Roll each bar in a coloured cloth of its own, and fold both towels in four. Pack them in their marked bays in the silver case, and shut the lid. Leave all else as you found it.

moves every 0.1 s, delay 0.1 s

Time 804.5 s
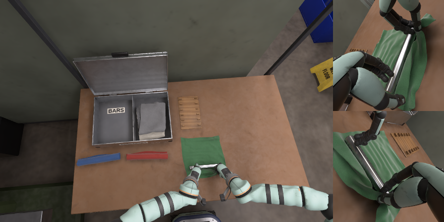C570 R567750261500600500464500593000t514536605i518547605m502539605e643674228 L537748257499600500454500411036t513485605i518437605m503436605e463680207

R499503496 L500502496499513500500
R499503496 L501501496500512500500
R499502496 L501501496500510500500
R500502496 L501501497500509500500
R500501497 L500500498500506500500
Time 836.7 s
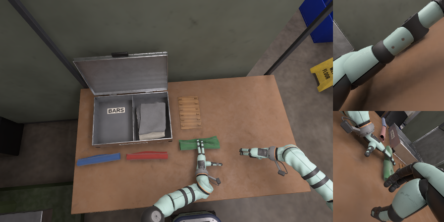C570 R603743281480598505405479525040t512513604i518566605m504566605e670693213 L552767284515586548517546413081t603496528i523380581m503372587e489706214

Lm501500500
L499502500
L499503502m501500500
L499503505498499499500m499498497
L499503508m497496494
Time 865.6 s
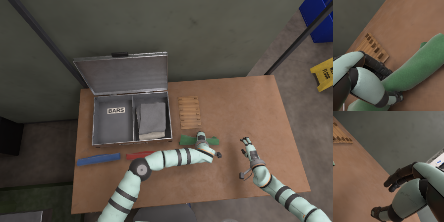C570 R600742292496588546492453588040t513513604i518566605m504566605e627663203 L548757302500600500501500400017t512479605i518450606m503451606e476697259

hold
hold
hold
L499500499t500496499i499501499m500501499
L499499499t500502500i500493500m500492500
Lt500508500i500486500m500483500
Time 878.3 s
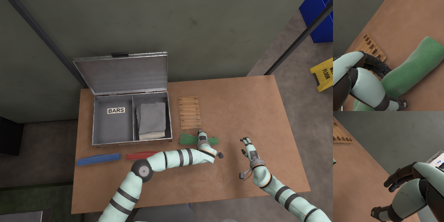C570 R600742292496588546492453588040t513513604i518566605m504566605e627663203 L550757301500600500501500400046t513490605i518431605m503431605e478697258

hold
hold
hold
hold
hold
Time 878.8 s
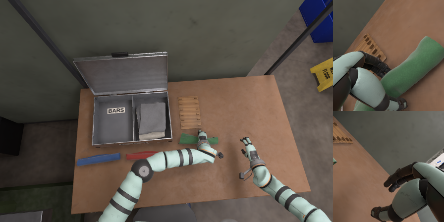C570 R600742292496588546492453588040t513513604i518566605m504566605e627663203 L550757301500600500501500400046t513490605i518431605m503431606e479697258

Rt501506500i500496500m500496500
Rt501516501
Rt503524496m500497500
Rt504527492
Rt505528489
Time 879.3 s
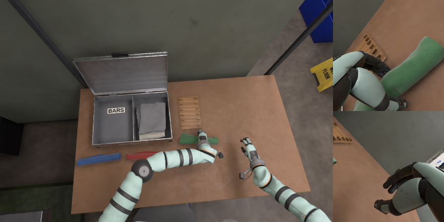C570 R600742292496588546492453588020t514530604i518562605m504562605e627663203 L550757301500600500501500400046t513490605i518431605m503431606e479697258

Rt504521490
hold
hold
hold
Rt500501500
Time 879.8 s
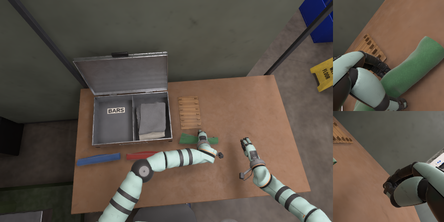C570 R600742292496588546492453588000t519555592i518562605m504562605e627663203 L550757301500600500501500400046t513490605i518431605m503431606e479697258

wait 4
Rt502512487
Rt503515483
hold
hold
hold
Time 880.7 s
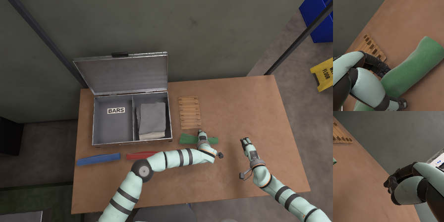C570 R600742292496588546492453588000t520563585i518565605m504562605e627663203 L550757301500600500501500400046t513490605i518431605m503431606e479697258

Rt501506491i500496500
Rt499506490
Rt496505493
Rt495504495
Rt495504497
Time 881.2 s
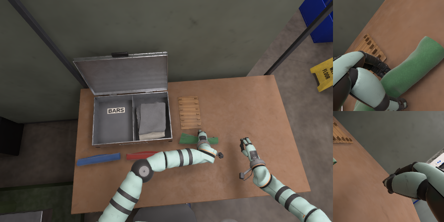C570 R600742292496588546492453588000t523564582i518567605m504562605e627663203 L550757301500600500501500400046t513490605i518431605m503431606e479697258

Rt496504497
Rt497503498
Rt503499501
Rt504492506
Rt504489509
Rt504489508
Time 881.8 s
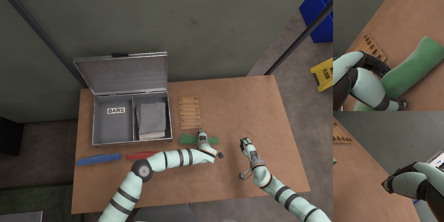C570 R600742292496588546492453588000t523562585i518565605m504562605e627663203 L550757301500600500501500400046t513490605i518431605m503431606e479697258

Rt504487508
Rt503487507
Rt503486507
Rt501482507
Rt490476507
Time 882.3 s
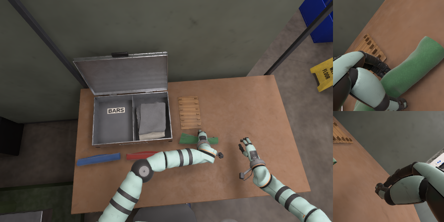C570 R600742292496588546492453588008t529542598i518562605m504562605e627663203 L550757301500600500501500400046t513490605i518431605m503431606e479697258

Rt484476505
Rt485478503
hold
hold
Ri500494500m500493500
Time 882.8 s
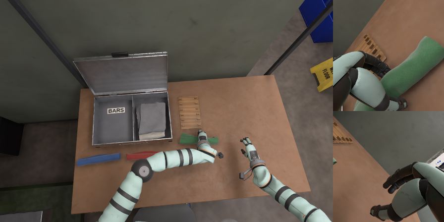C570 R600742292496588546492453588037t514513605i518562605m504562605e627663203 L550757301500600500501500400046t513490605i518431605m503431606e479697258

Ri501492501m500489500
Ri500484496m500485494
Ri500484495m500485493
Ri499484494m500485492
Ri499485492m501487491
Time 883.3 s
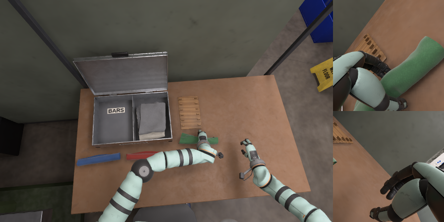C570 R600742292496588546492453588022t513511605i518545602m504545600e627663203 L550757301500600500501500400046t513490605i518431605m503431606e479697258

Ri499488493m501489491
Ri500492494m501493492
Ri500496495
Ri500497496
hold
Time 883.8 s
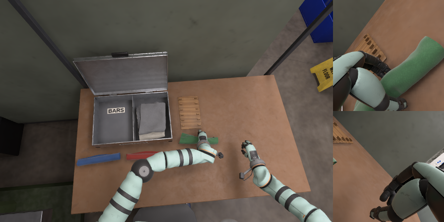C570 R600742292496588546492453588008t513511605i517531592m505532589e627663203 L550757301500600500501500400046t513490605i518431605m503431606e479697258

hold
Ri499497495m500494491
hold
Ri499498495m500495491
Ri500499496m500499494
Ri500499496m500500495
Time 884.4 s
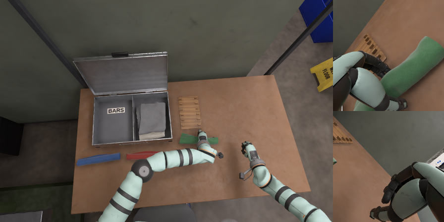C570 R600742292496588546492453588003t513511605i516527585m505526579e627663203 L550757301500600500501500400046t513490605i518431605m503431606e479697258

Ri500499495m500501495
Ri500499495m500501495
Ri500500495m500501495
Ri500500495m500501496
Ri500500496
Ri500500495
Ri500500495
Ri500500495m500501494
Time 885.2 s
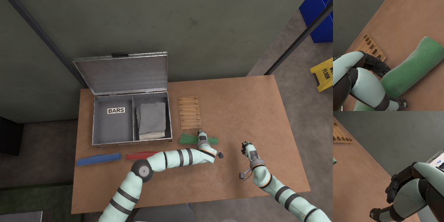C570 R600742292496588546492453588003t513511605i516526574m505528569e627663203 L550757301500600500501500400046t513490605i518431605m503431606e479697258

Ri500500495m500499492
Ri500501495m500500492
Ri500501495m500501493
Ri500501496m500502495
Ri500502496m500503496
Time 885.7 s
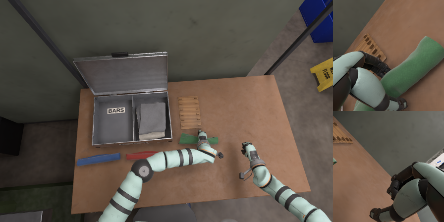C570 R600742292496588546492453588004t513511605i516527566m505529559e627663203 L550757301500600500501500400046t513490605i518431605m503431606e479697258

Ri500502496m500503497
Ri500502496m500503497
Ri501502496m500503497
Ri501502496
Ri501503497
Ri500503497
Ri500503497
Ri500503497
L497498499 B500499500
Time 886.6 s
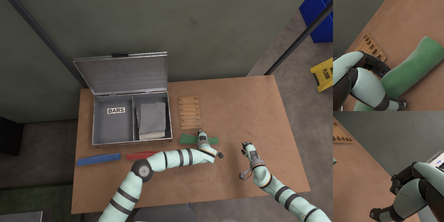C570 R600742292496588546492453588010t513511605i517533555m505534554e627663203 L550757301500600500501500400046t513490605i518431605m503431606e479697258

L494498498 B500496500
R499498499 L491498498 B500492500
L490499498 B500490500
L489499499 B500488500
L487498498 B500487500
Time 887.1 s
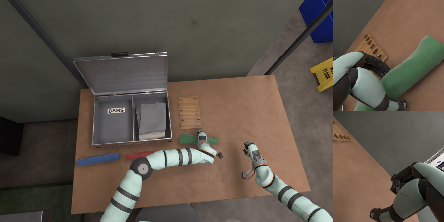C570 R603742292496588546492453588011t513511605i517535554m505534554e630663203 L549757302500600500501500400046t513490605i518431605m503431605e478696260

L485498498 B499486500
L485498498 B499486500
L487498497 B500488500
L489498498 B500490500
L490499499 B500492500
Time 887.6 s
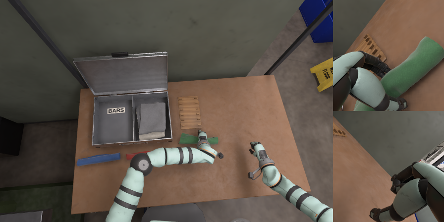C570 R611742293496588546492453588011t513511605i517535554m505534554e637663204 L550757301500600500501500400046t513490605i518431605m503431606e478695264

L493499498 B500494500
L496498499
hold
hold
hold
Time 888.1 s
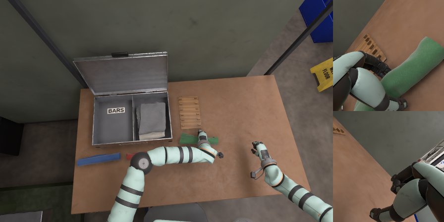C570 R612742293496588546492453588011t513511605i517535554m505534554e639663204 L550757302500600500501500400046t513490605i518431605m503431606e478694265

hold
hold
hold
Re505508496
Re507513492
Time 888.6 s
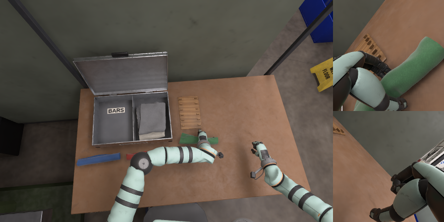C570 R613742293496589546492454588011t513511605i517535554m505534554e639663204 L550757302500600500501500400046t513490605i518431605m503431606e478694265

Re506514493
Re506513493
Re505512494
Re505512494
Re505513494
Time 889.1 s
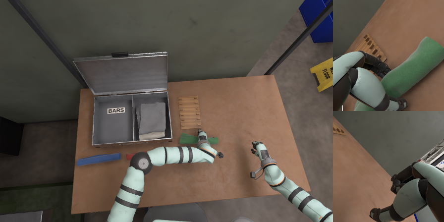C570 R612742293496589546492453588011t513511605i517535554m505534554e642670199 L550757302500600500501500400046t513490605i518431605m503431606e478694265

Re504513494
Re503514494
Re503515493
Re503516493
Re503516493
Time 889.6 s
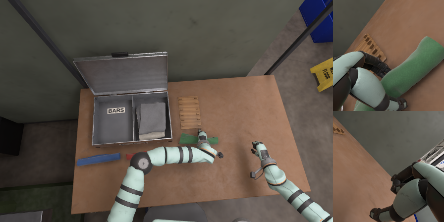C570 R612742293496588546492453588011t513511605i517535554m505534554e644677194 L550757302500600500501500400046t513490605i518431605m503431606e478694265

Re503517492
R499497499500499500500i500495520m500499527
R499498500500498500500t500505500i500506543m499522552
R499499502499496500500t500506500i501523549 L500498499
R498499504498494499500t500504500i501527532 L500497499500501500500
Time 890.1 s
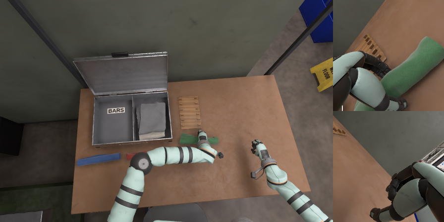C570 R612742293495589546490454588009t513513605i517531584m504537591e645683191 L550757302500600500501500400046t513490605i518431605m503431606e478694265

R497499504498491499500 L501497499
R497498505498489500500t500501500i500506502 L501497499500501500500
R497499506498488500500t500502500 L501498499
R497499506498488499500t500506500 L501498498
R497499506499488499500t500503499i500497499m500499499 L502498498
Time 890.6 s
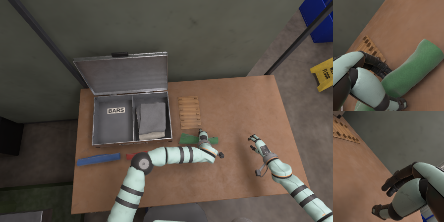C570 R611743297487590541472457586026t513517605i518556605m504556605e645680197 L551756302500600500500500400046t513490605i518431605m503431606e478694264

R497499506499488499500t501512497i500492498m500496498 L502498498
R498499505499488499500t500503500i500499500m500499500 L501498498
R498499505498488499500t500509498i500497499m500498499 L501498498
R498498506498488499500t501513496i500494498m500497499 L501498498
R498499506499488499500t499498501i500504501m500502501 L501498498
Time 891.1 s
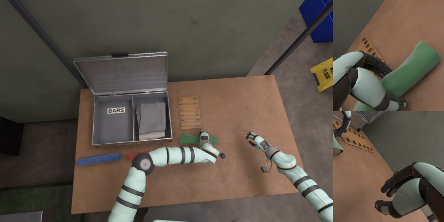C570 R610743300481592535454460579015t513525604i518552605m504554605e645678205 L552756301500600500500500400046t513490605i518431605m503431606e480694264

R497499506499489499500 L502498499
R497498506498488499500t499491503i500507502 L502498499
R497499506498488499500 L501498498
R497499506499488498500 L501498498
R497499506499489499500 L501498498
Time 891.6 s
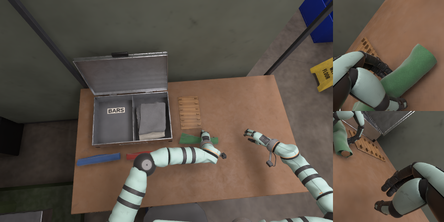C570 R609744304475593526434464566019t513524605i518555605m504555605e644677214 L553756301500600500500500400046t513490605i518431605m503431606e481694264

R498499505499491499500 L501498498
R498498503499493499500
R498498502499495499500 L500498498
R498498501500497500500
hold
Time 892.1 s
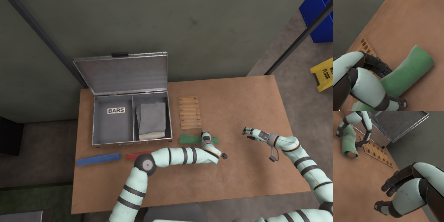C570 R608745306473594520425466557019t513523605i518555605m504555606e643677222 L554756301500600500500500400046t513490605i518431605m503431606e482695263

L499498499
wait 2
L499499499
L499500499
L499502498
L499503498
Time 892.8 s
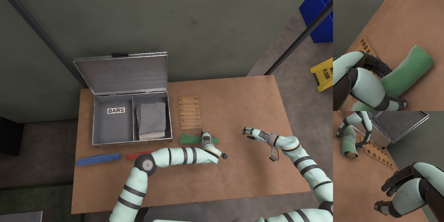C570 R608745307472594520425466556019t513523605i518555605m504555606e642677222 L554756301500600500500500400046t513490605i518431605m503431606e482695263

L499502498
L499502498
hold
hold
Lt500495500i500506500m500506500
Lt500489500i500511500m500511500
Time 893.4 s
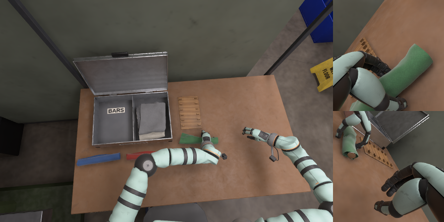C570 R608745306472594521425466556019t513523605i518555605m504555606e642677222 L554757301500600500500500400046t513490605i518431605m503431605e482695263

Lt500488500i500512500m500512500
Lt500489500i500512500m500512500
Lt500488500i500506500m500505500
Lt501488500i500506500m500506500
Lt501493499m500505499
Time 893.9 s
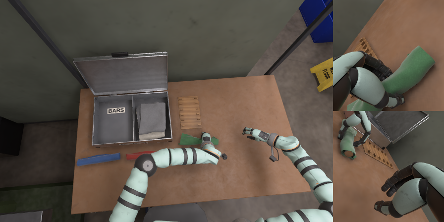C570 R608745306472594521425466556019t513523605i518555605m504555606e642677222 L554757300500600499500499400026t512483605i518444606m503443606e482695263

L498503500501500500500t501490499i500504500
Lt501483496i500508498m500505498
Lt502472491i499514495m501507497
Lt504465487i499518492m501510496
Lt503468488i499516493m501509496
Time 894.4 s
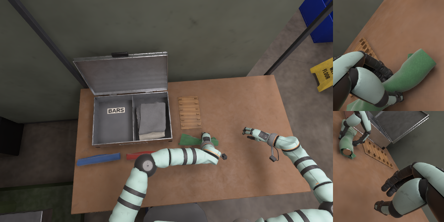C570 R608745306472594521425466556019t513523605i518555605m504555606e642677222 L554757300500600499500499400019t512479605i518449605m504447605e482695263

Lt503472490i499515494m500508497
hold
hold
Li500513495
Lt503478492
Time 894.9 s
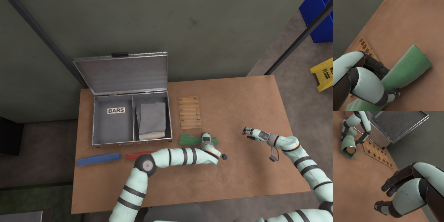C570 R608745306472594521425466556019t513523605i518555605m504555606e642677222 L554757300500600500500500400012t512473604i517450604m504448605e482695263

Lt503479492i500512495
Lt503480493i500512496
Lt503481493i500511496m500506498
hold
Lt502482494
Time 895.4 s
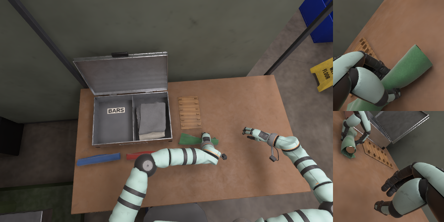C570 R608744306472594521425466556019t513523605i518555605m504555606e642677222 L554757300500600500500500400012t512473604i518450605m504448605e482695263

Li499510496m500505498
hold
Lt502483495i499510497
hold
Lt502483494
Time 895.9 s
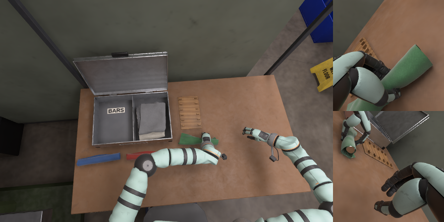C570 R608744306472594521425466556019t513523605i518555605m504555606e642677222 L554757300500600500500500400012t512473604i518450605m504448605e482695263

hold
Lt502483495i499509497
L499501500t502484495
L499500500
L499498500
L499496500
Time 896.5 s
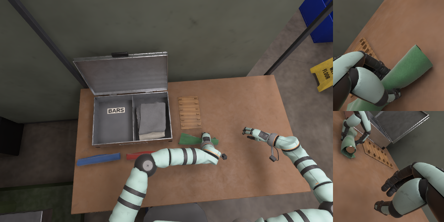C570 R608745306472594521425466556019t513523605i518555605m504555606e642677222 L554757300500600500500500400012t512474604i518450605m504448605e482695263

L499492499
L499489498t502485495i499509497
L498488498m500505498
L498489498t502486496i499508497
R499498498 L499489498
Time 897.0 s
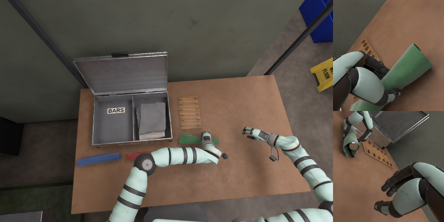C570 R608745307472594521425466556019t513523605i518555605m504555606e643677222 L554754301500600500500500400012t512473604i518450605m504448605e481694263

L499492499
L499495499
Lm500505498
Lt502487496
hold
